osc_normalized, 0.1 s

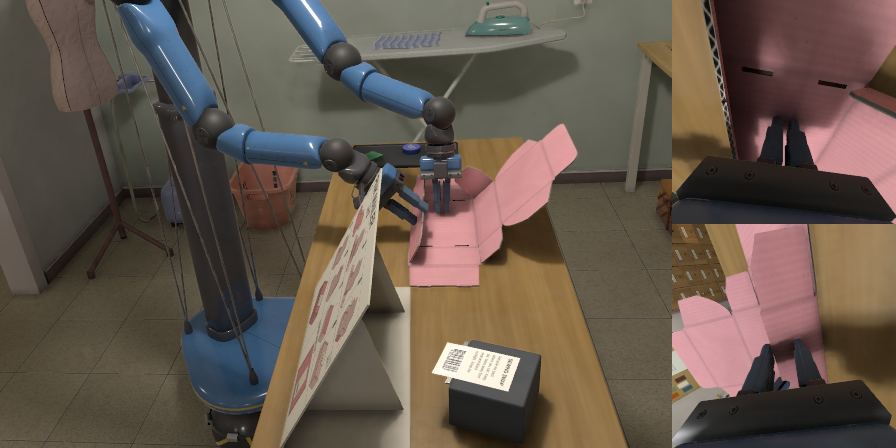R 668 -14 59, 66 38 -65, -58 -29 -76, 30. L 663 100 18, 14 -21 -97, 86 51 2, 10. Base. Camera 1396 -1093 749, -59 65 -48, 77 63 -10

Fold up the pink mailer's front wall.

[0.045, 0.005, -0.021, -0.018, 0.031, -0.022, 0.40, 0.000, 0.000, 0.000, 0.000, 0.000, 0.000, 0.79, 0.000, 0.000, 0.000]
